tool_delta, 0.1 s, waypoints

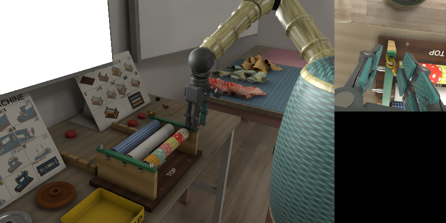R 127 495 1017, 0 100 0, -64 0 -77, 38. Base. Camera 1394, 2 41 91, 100 -4 0

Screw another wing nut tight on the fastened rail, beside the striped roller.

R500500500500500584469
